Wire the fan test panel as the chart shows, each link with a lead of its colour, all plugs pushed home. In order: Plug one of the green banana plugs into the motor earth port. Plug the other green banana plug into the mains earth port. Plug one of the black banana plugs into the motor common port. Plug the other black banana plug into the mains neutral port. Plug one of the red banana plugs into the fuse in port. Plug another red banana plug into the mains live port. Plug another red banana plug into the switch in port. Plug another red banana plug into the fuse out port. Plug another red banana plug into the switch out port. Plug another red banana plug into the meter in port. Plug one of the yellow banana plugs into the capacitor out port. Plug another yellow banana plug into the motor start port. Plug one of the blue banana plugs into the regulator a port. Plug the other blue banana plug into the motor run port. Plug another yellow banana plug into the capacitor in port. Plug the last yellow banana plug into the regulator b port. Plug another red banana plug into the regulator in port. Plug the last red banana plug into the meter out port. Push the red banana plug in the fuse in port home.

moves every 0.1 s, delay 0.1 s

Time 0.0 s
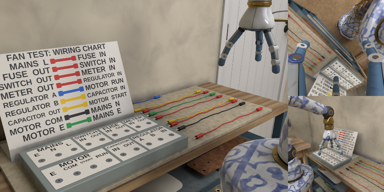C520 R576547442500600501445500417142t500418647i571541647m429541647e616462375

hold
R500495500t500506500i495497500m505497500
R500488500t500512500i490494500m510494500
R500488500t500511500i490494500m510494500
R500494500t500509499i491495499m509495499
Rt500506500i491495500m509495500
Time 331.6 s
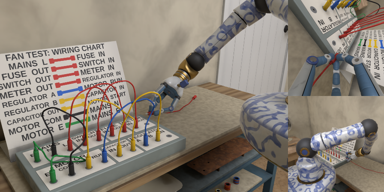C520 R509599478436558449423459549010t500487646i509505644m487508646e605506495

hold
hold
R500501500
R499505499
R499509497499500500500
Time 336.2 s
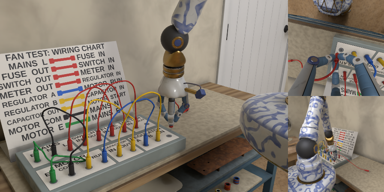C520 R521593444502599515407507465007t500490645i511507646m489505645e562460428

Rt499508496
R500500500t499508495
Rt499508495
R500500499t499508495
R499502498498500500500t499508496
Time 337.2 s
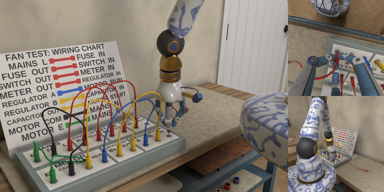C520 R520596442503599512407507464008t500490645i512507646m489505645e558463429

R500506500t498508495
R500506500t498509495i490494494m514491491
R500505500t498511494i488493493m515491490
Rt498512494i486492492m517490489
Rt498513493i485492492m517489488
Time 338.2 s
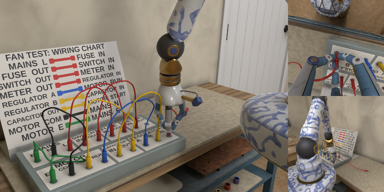C520 R520598442502599512407506465006t500491644i511506645m490504644e557464429

R500512500t498521486
R500514501t500520488i472483477m527487480
R500515501
R499514501
Rt500515490i477484482m524498485
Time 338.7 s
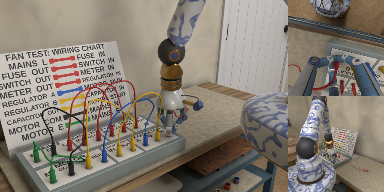C520 R521602441503599511407506464000t500495642i505505641m491492640e554467429

hold
hold
hold
Rt500516489
hold
hold
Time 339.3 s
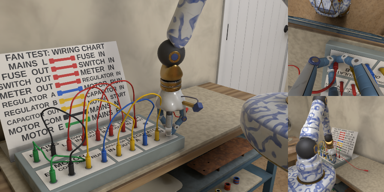C520 R520602442502599511407506464000t500495642i503505641m491491639e554467429

hold
Rt500491504i510503505m499515507
R499503501t500486504i514505505m492516507
R500500499t500486504i514505505m491517506
R501496497m494514503
Rt500496501i508503503m497512502
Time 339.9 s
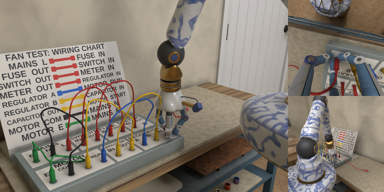C520 R520602442502599512407506465021t500481646i515509646m480503646e554467429

R499498499498500500500m500510501
R498495502495500501500i501501500m502507500
R497491505493500501500m504506500
R497490506492500502500i499500500m503501500
R498492505493500501500m502498500
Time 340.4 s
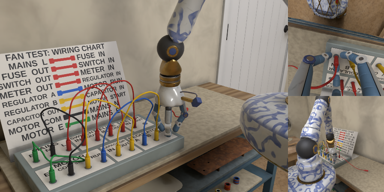C520 R519599443501600505407503464027t500480647i518511646m481514647e557466434

R499495503496500501500m501496499
hold
Rm500498500
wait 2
R498501500
R497501500t500503500i497498500m503499500
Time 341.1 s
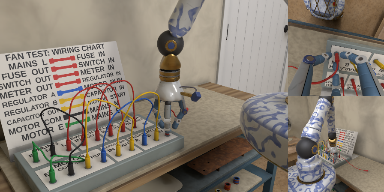C520 R519598444500600500407500464025t500480647i518510647m482510647e560465440

Rt500505500i495497500m505497500
Rt500505500m505497500
Rt500505500i495497500m505497500
Rt500505500i495497500m505497500
Rt500505500i495497500m505497500
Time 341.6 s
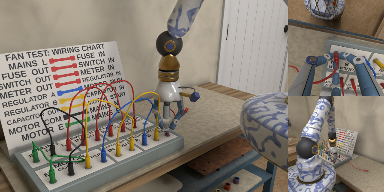C520 R518598444500600500407500464013t500485647i513508647m487507647e560465440

Rt500501500i498499499m502499499
Rt500506496i491494494m509495494
Rt500512493i483490489m517491489
Rt500516490i479488485m521488485
Rt500515491
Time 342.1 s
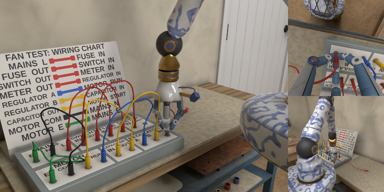C520 R518598444500600500407500464008t500488646i511506647m490505647e560466440

Rt500515492m520489486
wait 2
R501501500t500521487i472484478m528485478
R501503500t500524485i470483475m530483475
R501504500i469483475m531483475
R501506500t500523485
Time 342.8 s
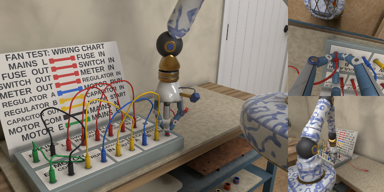C520 R518598444500600500407500464006t500489645i510506646m490505646e560466440

R501509500
R501511500i470482475m531483475
R501513500
R500512500
R500511500
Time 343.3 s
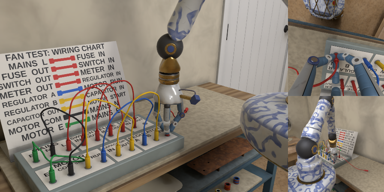C520 R518600444500600500407500464006t500490645i510506646m490505646e559467440

hold
hold
R501506500t500512494i483490490m517491490
R501502500t500501500i499500500m501500500
R500501500t500499500i501500500m499500500
Rt500499500i501500500m499500500
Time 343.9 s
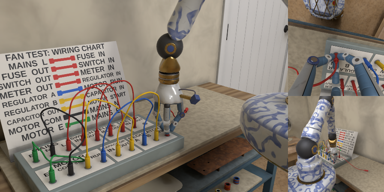C520 R518599444500600500407500464009t500488646i512507646m489506646e559466440

Rt500498499i501500499m499500499
R500501500t500498499i501501499m499501499
Rt500492500i506504500m493505500
R500497500t500492501i506504501m493505501
R500485498t500495501m495504501
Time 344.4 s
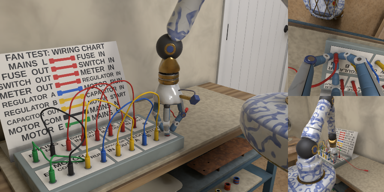C520 R518600444500600500407500464019t500482645i515509646m485508646e559467440

R501471494
R504457487
R508449484
R519450495
R528455510
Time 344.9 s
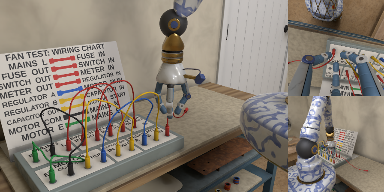C520 R522578439500600500407500464026t500479646i518511647m481511646e575453433

R533465523
R531476526
R520488518
hold
R500499502
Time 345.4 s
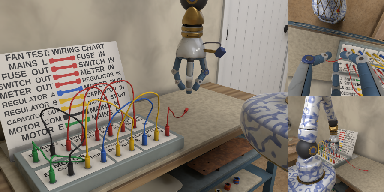C520 R534567448500600500407500464026t500479646i518511647m481511647e589447431

hold
R501499502
R502493509502497499500
R503487519506493497500
R504489535510488495500
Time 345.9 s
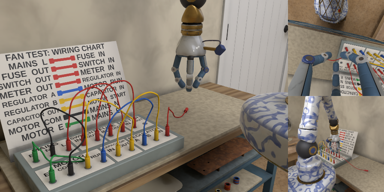C520 R534565451501600502408502462026t500479646i518511647m481511647e589447430

R506496548514484493500
R507506554516482491500
R507516553517482489500
R506527549516482488500
R505536545516482487500
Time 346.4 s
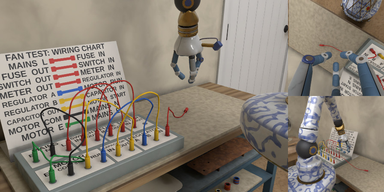C520 R538569479513594531427530439026t500479646i518511647m481511647e581451437

R505542540516482486500
R505546536515483485500
R504548534514484485500
R504548532514484484500
R503542526512486485500
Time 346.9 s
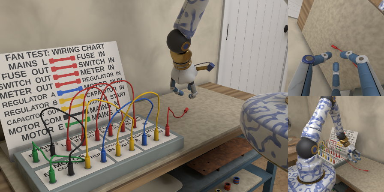C520 R540590497522580555455559433026t500479646i518511647m481511647e562465443

R502534520510489488500
R502526512507493492500
R501520506504496495500
R501511502502498498500
hold
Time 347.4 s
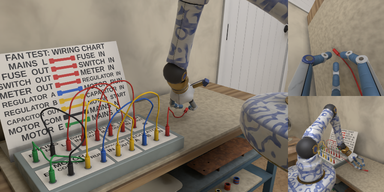C520 R541604505527568568476573436026t500479646i518511647m481511647e546484444

hold
hold
R501503508
R502506516501499500500
R503510519501498499500
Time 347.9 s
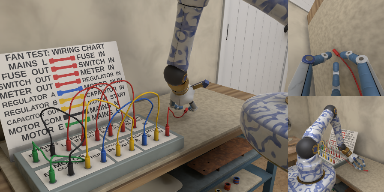C520 R542606508526568569476573436026t500479646i518511647m481511647e545487445

R503512517
R502512511501499500500
R501510507t500502500i498499500m502499500
R501507503t500504500i496498500m504498500
R501505501
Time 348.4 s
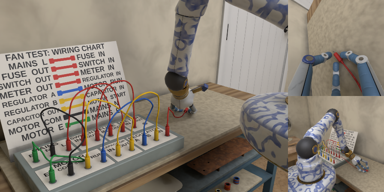C520 R543611514525567570478574437023t500481646i517510647m483510646e543492448

R501504500t500504500i496498500m504498500
R500503500t500504500i496498500m504499500
Rt500501500i498500500m502501500
Rt500504499i494499498m506499498
hold
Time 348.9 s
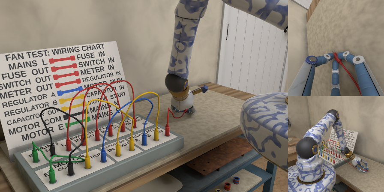C520 R543612514525567570478574437013t500485646i513505646m487505646e543493448

Rt500503499i494499498m506499498
hold
R500496500499501501500
R499486499496501504500
R496480492492503508500
R491479481486506513500
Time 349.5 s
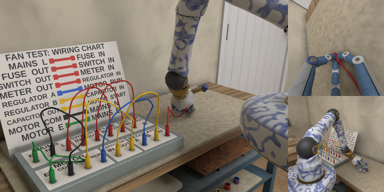C520 R542610513524569568475572436010t500488645i512505646m487505646e544490448

R485483472482508516500
R482486468480509518500
R481490466479510517500
R480491466479510516500
R480492466478511516500
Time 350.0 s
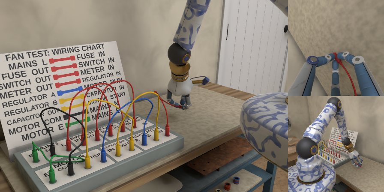C520 R534602497508592539448537423010t500488645i512505646m487505646e563471454

R480493466477511515500
R480494466477511514500
R480495466476511513500
R480497468476511512500
R480499473478509511500
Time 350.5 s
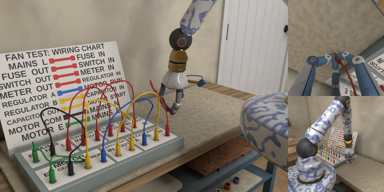C520 R523599479489599502429493430010t500488645i512505646m487505646e579472469

R482502478483507508500
R485504484490504505500
R490505490495502502500
R495503495
hold
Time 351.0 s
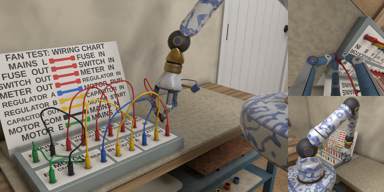C520 R516600470479596483425473440010t500488645i512505646m487505646e582478476

hold
hold
R499500500
R495502500i496500499m504500499
R490505500t500499500i497500499m503500499
R490505499i497501499m503501499
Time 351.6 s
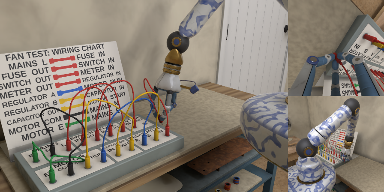C520 R514601470479596483425473440010t500488645i512505646m487505646e581480476

R494504497t500498500i498501499m502501499
R497502497
R497502497t500498501i499502500m501501500
R496501498
R496501497m502502500
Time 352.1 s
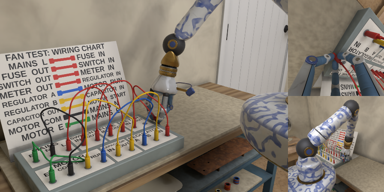C520 R512602469479596483425473440013t500485646i513506646m487505646e578481476

R496500497i499500500m501501500
Rm501500500
R497500498
hold
hold
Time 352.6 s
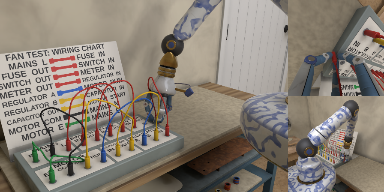C520 R511602468479596483425473440015t500480648i511507646m488507646e578481476

hold
R499499499t500509496i495497497m505497497
R501498500t500515493i489493493m512493493
R505494504i489493493m512493493
R508490507t500514494i490494494
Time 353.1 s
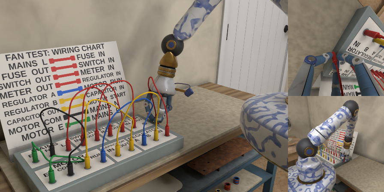C520 R511602468479596483425473440009t500482647i508505644m491506645e578481476

R509486507
R506485504
R503489502
hold
hold
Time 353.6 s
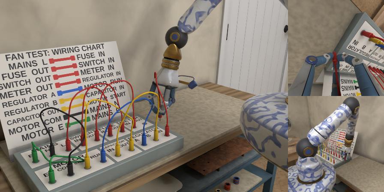C520 R514596471479596483425473440008t500484647i508505644m492506644e584477475

hold
hold
hold
R500493500500495501500
R500487500502489501500
R499485500503481501500
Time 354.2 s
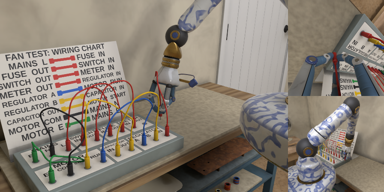C520 R514593471479596482430473434008t500484647i508505644m492506644e585476476

R498487499504474501500
R497489498504471501500
R495491497505470501500t500513493i489492493m512493492
R493493495504470501500t500515492i487491492m513492491
R491496495503470501500t500517491i486490490m515490490
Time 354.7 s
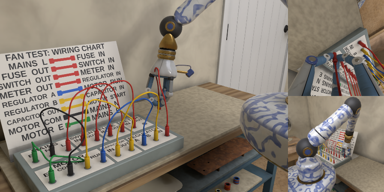C520 R512588469487597481471478407007t500484646i508505644m492506644e586478477

R490498494502470501500e493515508
R490500494502469502500e492516508
R490501494502470502500e491516506
R490502494502470502500
R490503493501470502500
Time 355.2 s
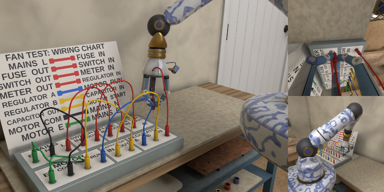C520 R507588466495598480525482405007t500484646i507505644m492505644e581486481

R491505494500470502500
R492507495500473502500
R494510496500478501500
R496511496500487501500
R497511497
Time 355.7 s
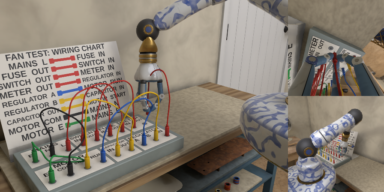C520 R504592464502598479562483424007t500484646i507505644m492505644e575494482

R499507499
R499503499
hold
R500500500
R500500501
R497502502501500500500
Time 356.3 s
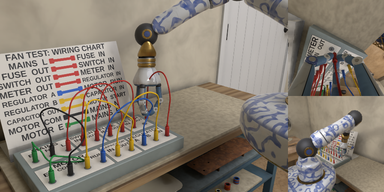C520 R503594463501598480562483424007t500484646i507505644m492505644e575495482

R493504503
R494505502501500500500
R498505501
R500505500
R500505500
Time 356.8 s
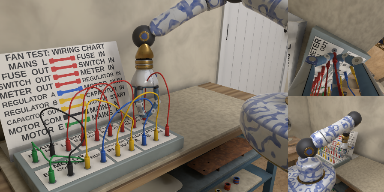C520 R501597464501598481562484424007t500484646i507505644m492505644e572497482

R500506500
R500506500
R500505499
hold
hold
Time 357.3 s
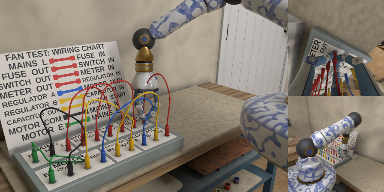C520 R501598464501598481562484423007t500485646i507505643m492505644e572498482

hold
R501505500t500523486i480486484m522487483
R501508500t500526484i477484481m525485480
R500510500i477484481
R501512499
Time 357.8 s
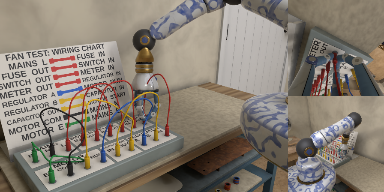C520 R501599465501598481563485423006t500485646i506506643m493506643e572499482

R500512499i477483481
R501512499i477483480m524484480
R501512499
hold
hold
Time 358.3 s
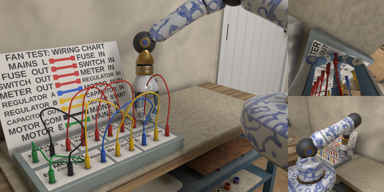C520 R501601465500598481563485423006t500487644i505508642m494508643e571499482

hold
R501506499t500516491i484487487m517487487
R501502499t500505498i495496497m506496497
R501501498t500499500i501500500m499500500
Rt500499500i501500500m499500500
Rt500499500i501500500m499501500
R501501498t500499500i501501500m499501500
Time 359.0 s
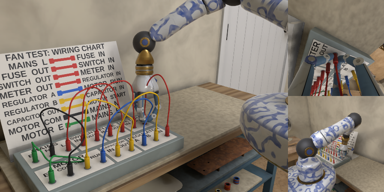C520 R501601464501598481563485423010t500485645i506510643m492509644e571499482

Rt500498500i502501500m498501500
R500498500t500498499
R498487503
R495474507t500500499
R491463516t500500501i504500501m496501501
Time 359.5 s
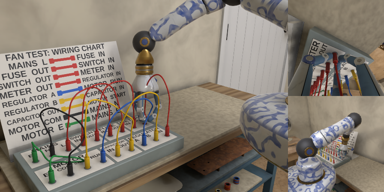C520 R501598465501598481562484423015t500482644i509511643m490510644e572497482

R487457524i505500501m495501501e501493498
R487456531t500498502i507500503m494501502e501494498
R493456533i506500502m495500501e502494499
R508461534t500498501m496500502
R524466533i503500501
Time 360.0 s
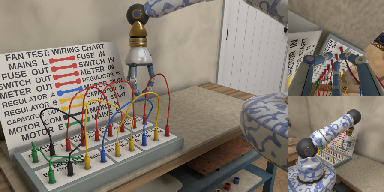C520 R496576478501598481563484424023t500480646i516510646m484511646e575492481

R538471529
R546475522t500499500
R550477517
R551478514
R548480512
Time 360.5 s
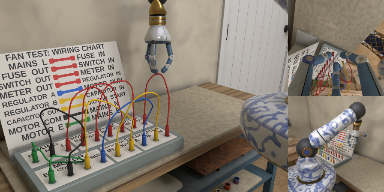C520 R518562491501598481562485423026t500479646i518510647m482511647e596480482

R541483509e535487497
R525490505
hold
hold
hold
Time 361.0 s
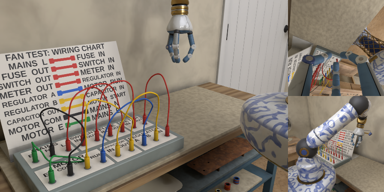C520 R532556494501598481563485423026t500479646i518510647m482511647e606476481

hold
hold
R494496488501504499500t500502500i497499499m503498499
R487491475502510498500t500506498i492495497m509495496
R481487462504517497500t500502499i497498499m504498498
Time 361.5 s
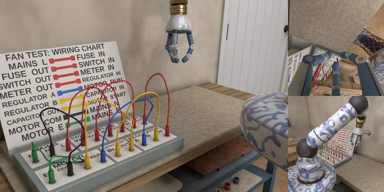C520 R530555491501598482559484421023t500480646i517510646m483510647e606476480

R477486456504522496500t500499501i502501501m498501501
R474487453505525497500
R472489453505526497500
R471492454505526498500
R469496454505526498500
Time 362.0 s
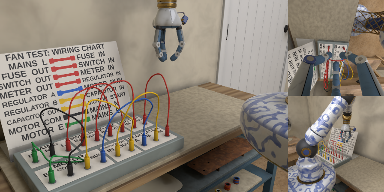C520 R515548466501600491517491402023t500480647i517510646m483510647e592462465

R468502456505526498500
R467508458504527499500
R467515462504526500500
R468522465504524500500
R469529469503517500500
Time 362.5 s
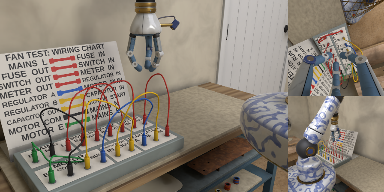C520 R499554445501600498471498404023t500480647i517510647m483510647e574463454

R470534474502509501500
R473539479e466526498
R478544482e468529500
R483549487e472529501
R488551493
